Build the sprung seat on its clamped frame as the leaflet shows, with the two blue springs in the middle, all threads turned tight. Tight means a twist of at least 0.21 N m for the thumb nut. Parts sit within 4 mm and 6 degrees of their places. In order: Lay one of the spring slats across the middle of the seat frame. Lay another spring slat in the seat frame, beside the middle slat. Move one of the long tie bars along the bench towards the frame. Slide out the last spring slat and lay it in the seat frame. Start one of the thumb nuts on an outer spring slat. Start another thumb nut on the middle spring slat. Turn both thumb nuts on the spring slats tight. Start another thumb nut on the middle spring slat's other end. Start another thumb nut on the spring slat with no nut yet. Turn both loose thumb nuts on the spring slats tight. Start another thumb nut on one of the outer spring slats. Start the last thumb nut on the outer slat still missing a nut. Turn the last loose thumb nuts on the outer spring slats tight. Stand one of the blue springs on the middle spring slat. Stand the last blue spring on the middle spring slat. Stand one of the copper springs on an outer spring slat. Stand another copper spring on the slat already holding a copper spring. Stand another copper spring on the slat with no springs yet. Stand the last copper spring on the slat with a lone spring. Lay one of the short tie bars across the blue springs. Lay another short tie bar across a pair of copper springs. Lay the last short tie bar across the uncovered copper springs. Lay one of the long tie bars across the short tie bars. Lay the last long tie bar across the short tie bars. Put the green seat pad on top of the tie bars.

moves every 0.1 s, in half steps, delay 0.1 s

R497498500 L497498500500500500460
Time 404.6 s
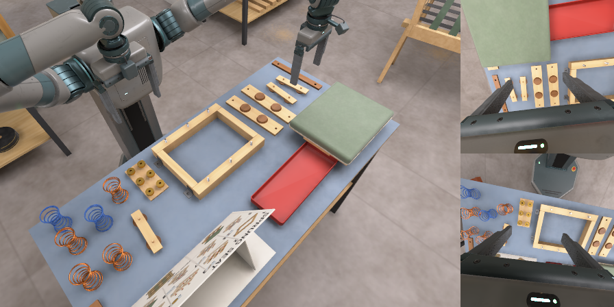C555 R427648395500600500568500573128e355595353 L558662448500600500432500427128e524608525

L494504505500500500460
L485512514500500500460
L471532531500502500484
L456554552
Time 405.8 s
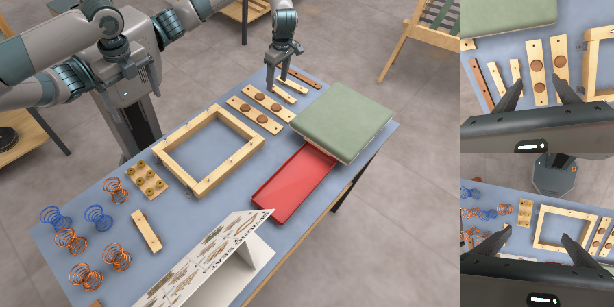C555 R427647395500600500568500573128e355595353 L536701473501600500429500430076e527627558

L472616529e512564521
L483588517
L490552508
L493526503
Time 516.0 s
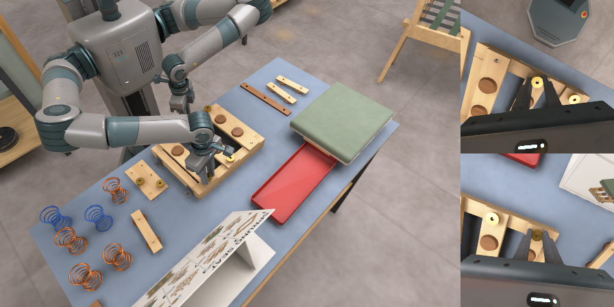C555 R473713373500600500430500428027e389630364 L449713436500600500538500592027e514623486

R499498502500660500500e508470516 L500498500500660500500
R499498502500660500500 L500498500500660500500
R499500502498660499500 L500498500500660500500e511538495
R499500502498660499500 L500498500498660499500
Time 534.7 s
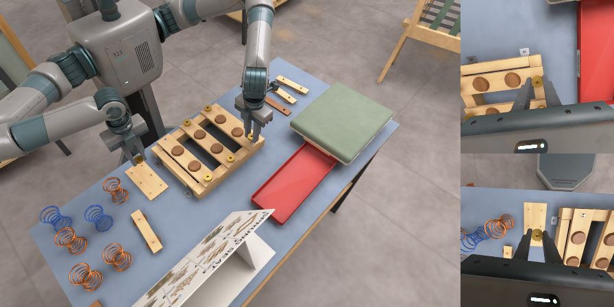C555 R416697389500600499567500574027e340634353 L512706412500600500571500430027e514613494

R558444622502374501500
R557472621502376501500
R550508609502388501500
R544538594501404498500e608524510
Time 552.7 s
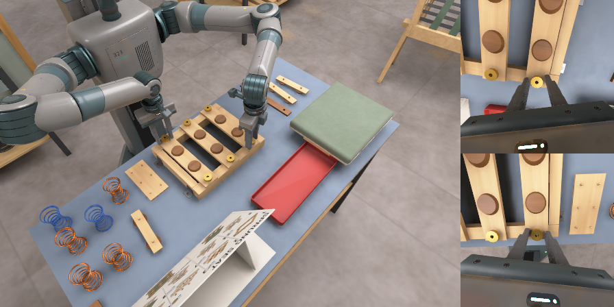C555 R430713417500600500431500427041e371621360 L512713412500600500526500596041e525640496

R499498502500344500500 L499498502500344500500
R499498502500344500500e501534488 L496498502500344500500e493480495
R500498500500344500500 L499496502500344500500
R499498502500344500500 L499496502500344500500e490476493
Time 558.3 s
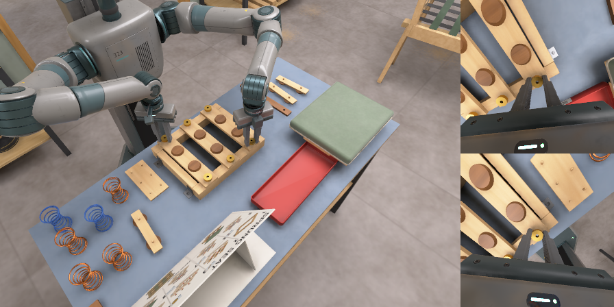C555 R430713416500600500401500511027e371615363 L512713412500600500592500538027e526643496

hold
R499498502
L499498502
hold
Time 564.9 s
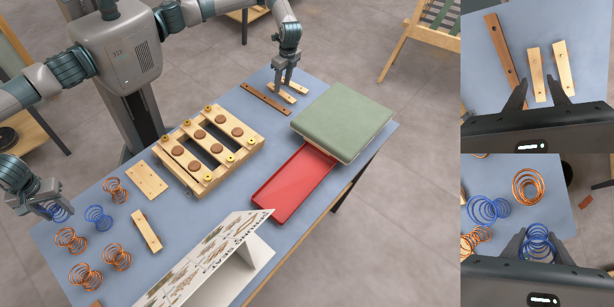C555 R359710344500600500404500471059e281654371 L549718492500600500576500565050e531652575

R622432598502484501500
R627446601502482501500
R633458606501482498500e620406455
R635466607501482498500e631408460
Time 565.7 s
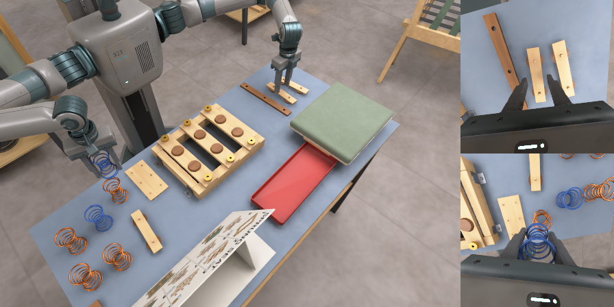C555 R399694375499600499412498453059e320625359 L549718492500600500576500565050e531651575

R637480608502480497500e670434502
R638484610501482498500e676440511
R638488610501482498500e679452521
R638492610501482498500e677462530
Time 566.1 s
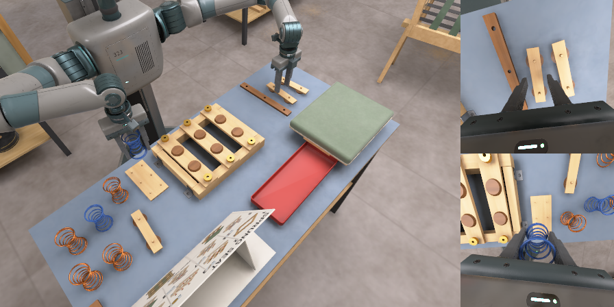C555 R421691391499600499417499444059e347614360 L549718492500600500576500565050e531651576

R638500610502480497500e676474538
R637508608502482497500e673484546
R635524607502482497500e671498549
R629540601502482497500e664514552
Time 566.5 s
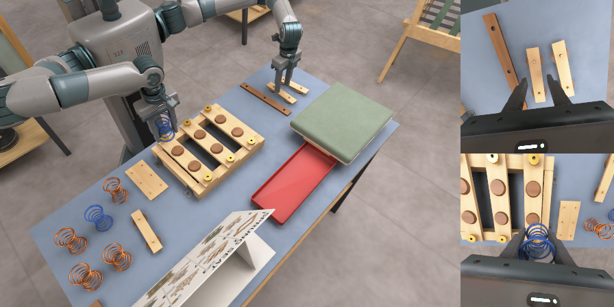C555 R443692408499600499423499436059e374609367 L549718492500600500576500565050e531651576

R609560584502484497500
R583572566502488497500
R553570542
R529558525501496498500
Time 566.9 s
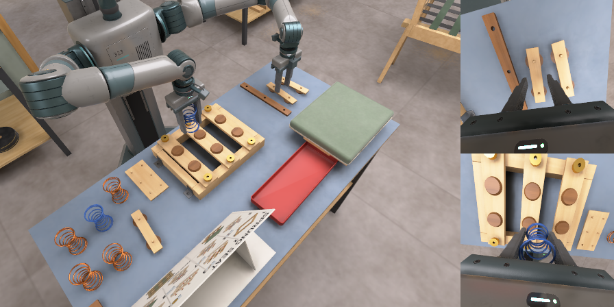C555 R459700421499600499428499430059e394614373 L550718492500600500576500565050e531651576

R514536512
R504518505
hold
hold
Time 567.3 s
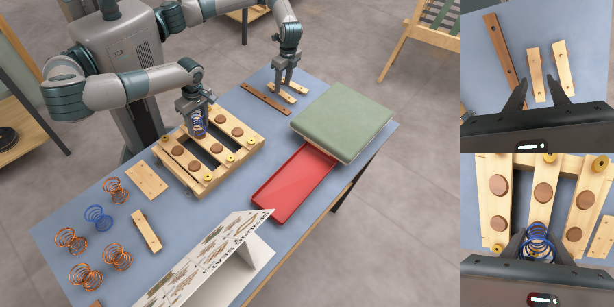C555 R462707423499600500429499429059e397617374 L549718492500600500576500565050e531651576

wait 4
R496498499
hold
hold
R497506498
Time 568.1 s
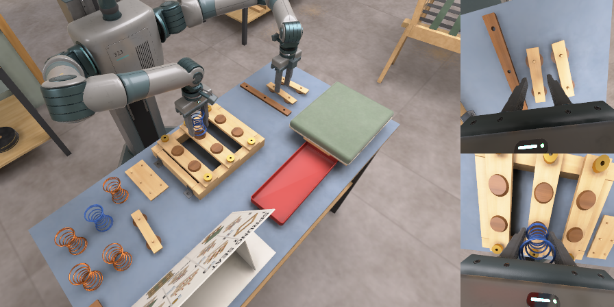C555 R462707423499600500429499429059e397617374 L549718492500600500576500565050e531651576

R498514496
R498522496
R498526496
R498526499
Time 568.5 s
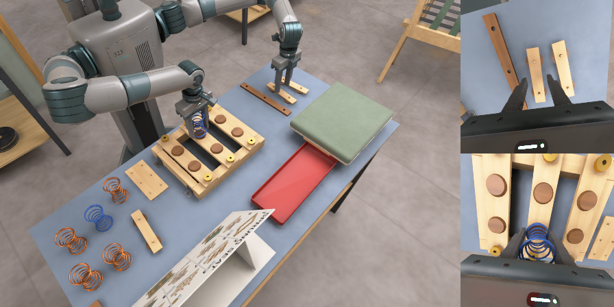C555 R462710423499600500429499429059e398619373 L549718492500600500576500565050e531651576

R497524500
hold
R496508499500500500515
hold
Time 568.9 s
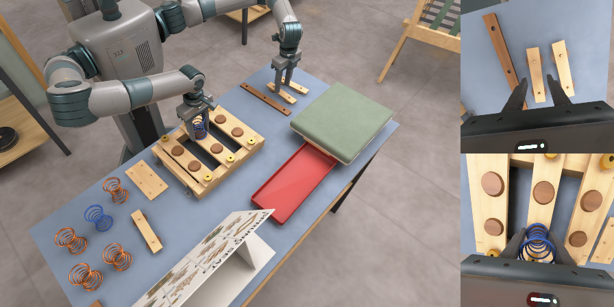C555 R462713423499600500429499429067e398620373 L549718492500600500576500565050e531651576

hold
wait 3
R497496500
R497484500
R498464499
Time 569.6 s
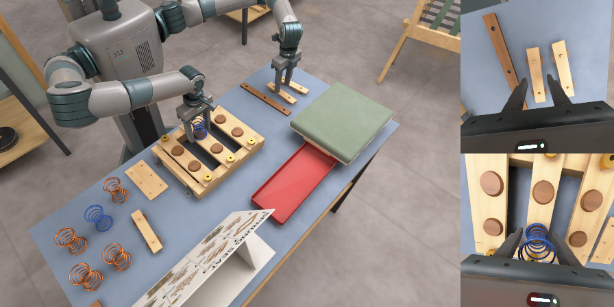C555 R462713423499600500429499429074e398620373 L549718492500600500576500565050e531651576

R498430499
R498396499
R499362502e471432521
R497344500
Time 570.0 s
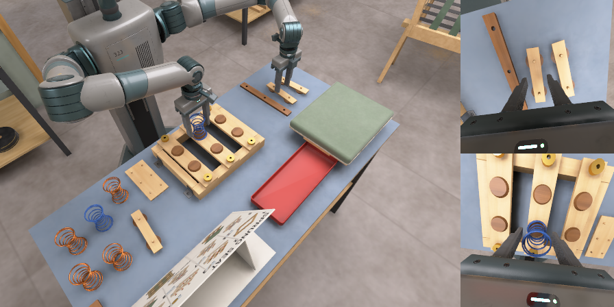C555 R462699422499600500429500429074e395614374 L549718492500600500576500565050e531651576

R492348497
R484364488500500500504
R460388462
R437412433
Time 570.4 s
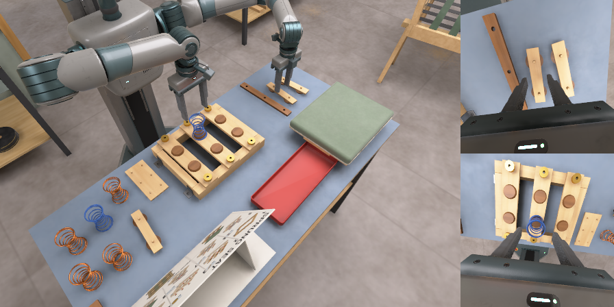C555 R461677421499600500429500429078e388603377 L549718492500600500576500565050e531651576

R410442405
R391468387e371512443
R381492377e361528441
R379508373e358540444
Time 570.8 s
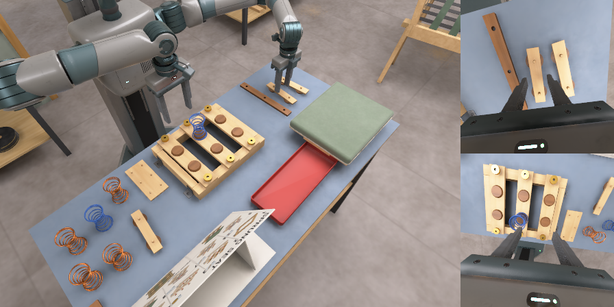C555 R446670404500600500429500429078e368604368 L549718492500600500576500565050e531651575

R379518373e360552448
R380524372e363558455
R379526373e364562463
R379528373e366564472
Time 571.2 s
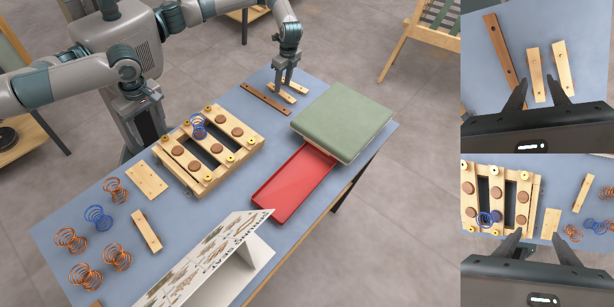C555 R427673384500600501429500429078e345613361 L549718492500600500576500565050e531651576

R379528373e370566479
R379528373e377568487
R381530374e384568494
R381534374497500500500e390568501
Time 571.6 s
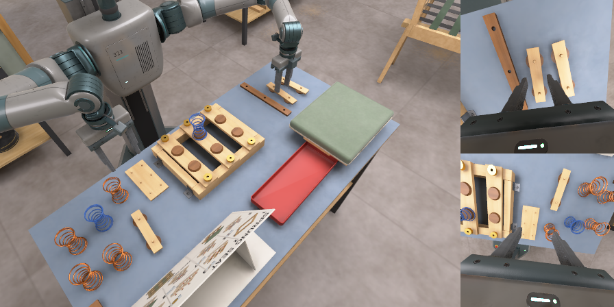C555 R409678364500600501429501429078e324623358 L549718492500600500576500565050e531651576

R384546377e399568505
R391560384e409568507
R407582403e427566507
R430594426
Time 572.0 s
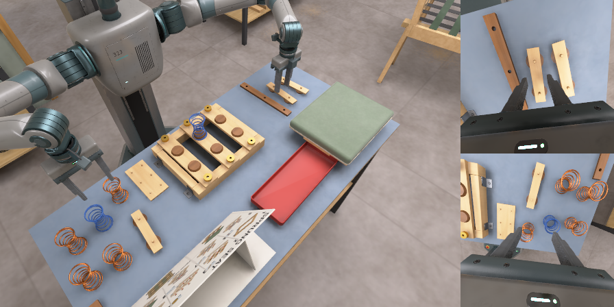C555 R391686345500600500429501429078e308634359 L549718492500600500576500565050e531651576

R456588454
R476568476
R490540490
hold
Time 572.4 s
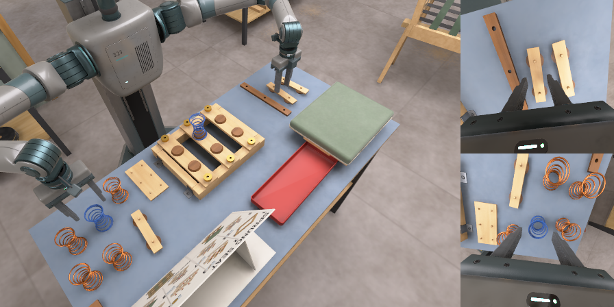C555 R386699339500600500429500429078e304641360 L549718492500600500576500565050e531651576

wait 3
L499498502
hold
R500498503
hold
hold
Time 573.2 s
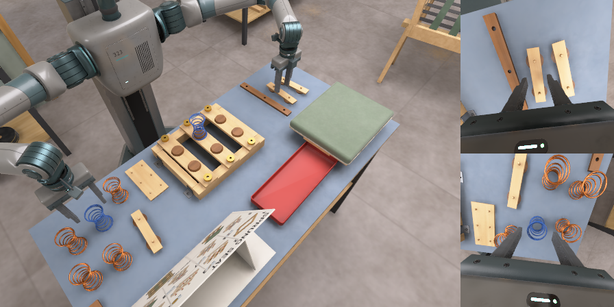C555 R386700339500600500429500429078e304641359 L549718492500600500576500565050e531651576

hold
hold
R499510502
R496524502
R496550502502500501500
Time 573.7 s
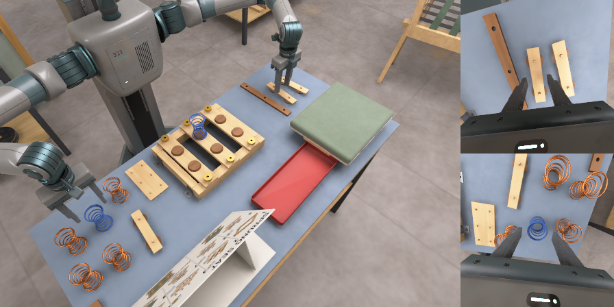C555 R386701339500600500429500429078e303642359 L549718492500600500576500565050e531651576

R496574502
R499594502
R497600500e501526496
R497594500
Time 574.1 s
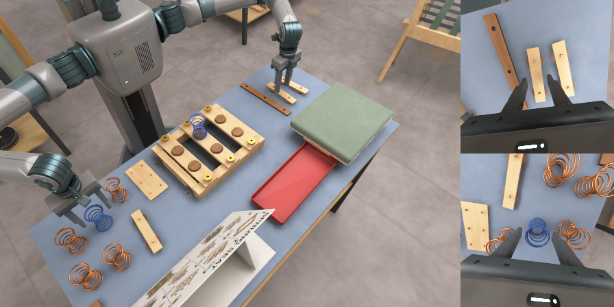C555 R386714339499600501429500429078e303646359 L549718492500600500576500565050e531651576

R497580500
R498560503
R498542503
R499524502
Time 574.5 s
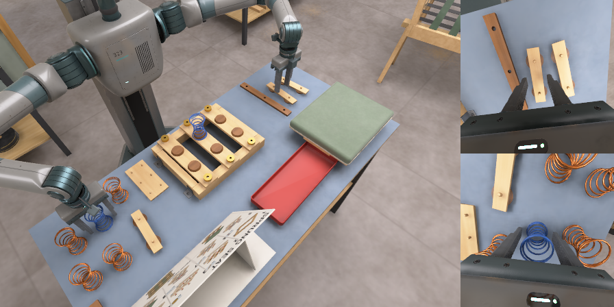C555 R385726339499600500429500429078e304649358 L549718492500600500576500565050e531651576

R499510502498500499469
hold
hold
hold
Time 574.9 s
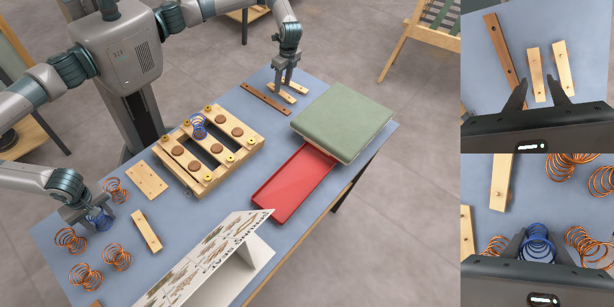C555 R385727339499600500429500429058e303650358 L549718492500600500576500565050e531651576

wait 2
R499496502
R499484502
R500464503
R504426505
R512390511
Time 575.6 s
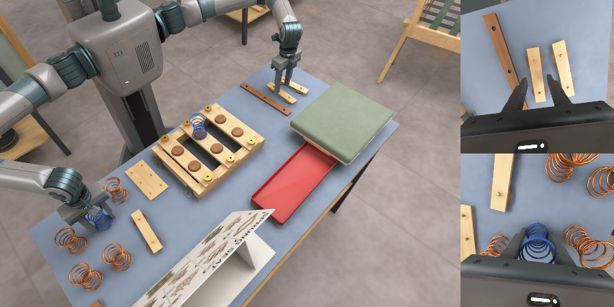C555 R386724339500600500429500429058e303649359 L549718492500600500576500565050e531651576

R532364525e532444496
R554356541e556432490
R583370563e581422486
R606392579e602424484
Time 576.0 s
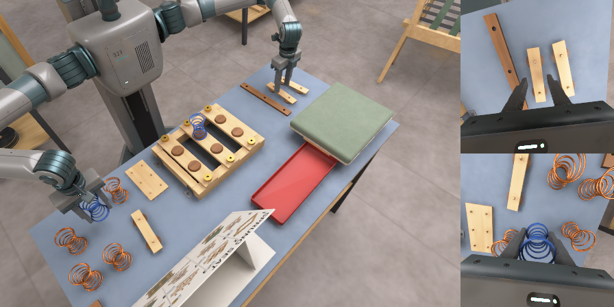C555 R391704343500600500429500429058e309639358 L549718492500600500576500565050e531651576

R624424592e622430483
R635448600e634434487
R640470606e645442492
R644484609e650450498
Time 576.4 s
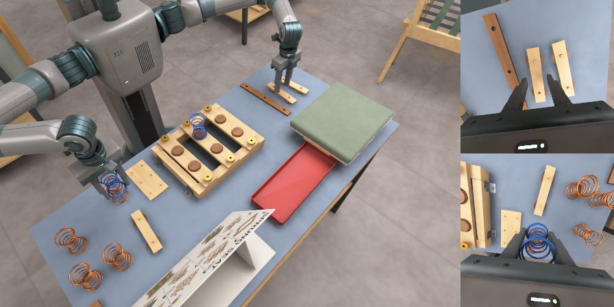C555 R411692357499600499429499429058e329628356 L549718492500600500576500565050e531651576

R644492609e656458505
R645496607e660464512
R645498607e663468522
R645500607e663474532
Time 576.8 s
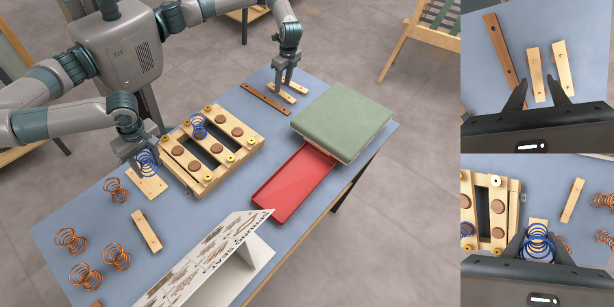C555 R434690373499600499429499429058e354621357 L549718492500600500576500565050e531651576

R645504607e667482541
R645508607e664490549
R643520606e661498557
R638534602
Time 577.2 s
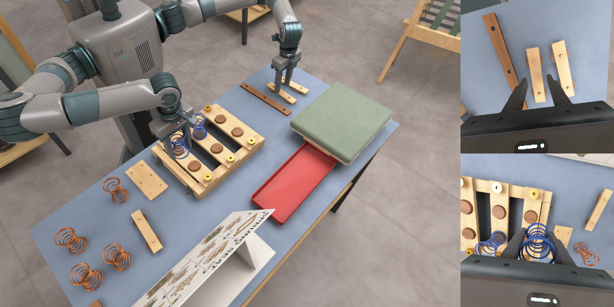C555 R457691390498600500429499429058e381618365 L549718492500600500576500565050e531651576

R621556588
R597570571
R564572545
R534560524
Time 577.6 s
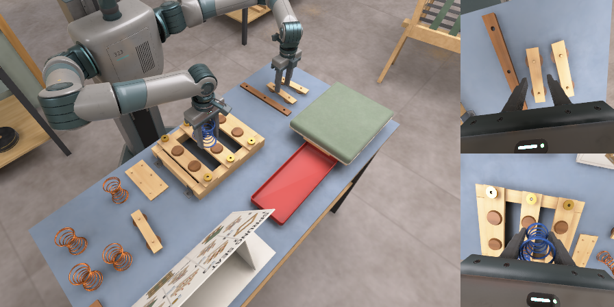C555 R476700404498600500429499429058e400623373 L550718492500600500576500565050e531651576

R513538509
hold
R499506502
hold
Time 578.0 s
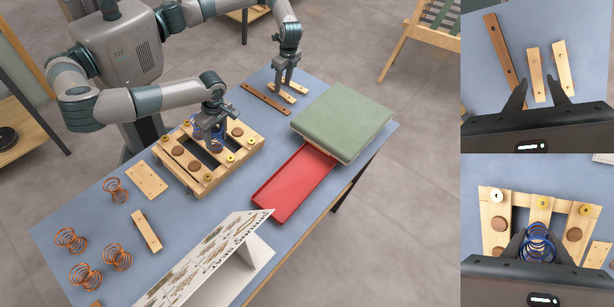C555 R479707406499600500429499429058e402625373 L549718492500600500576500565050e531651576

hold
hold
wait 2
R494498498
hold
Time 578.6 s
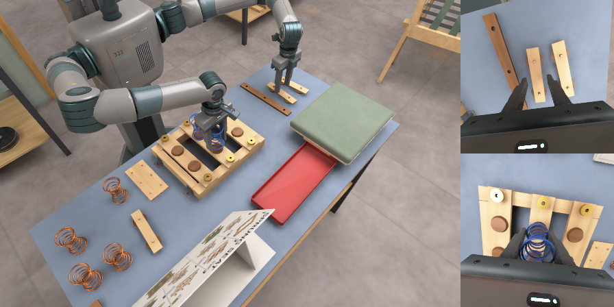C555 R479707406499600500429499429058e402626373 L549718492500600500576500565050e531651576

hold
hold
hold
R497508498
R496520495
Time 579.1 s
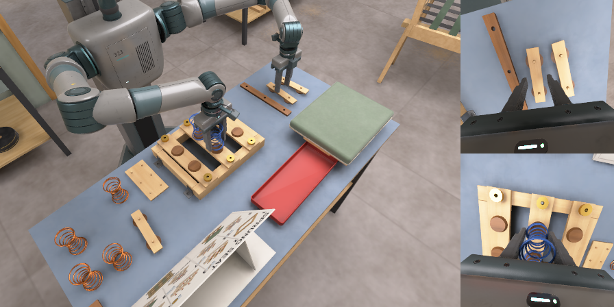C555 R479707406499600500429499429058e402626373 L549718492500600500576500565050e531651576

R496532495
R498534496
R498524499
R497512500500500500516
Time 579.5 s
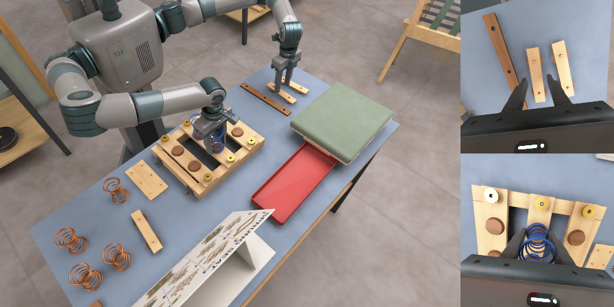C555 R479712405499600500429499429058e403629372 L549718492500600500576500565050e531651576

hold
hold
hold
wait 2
R497496500
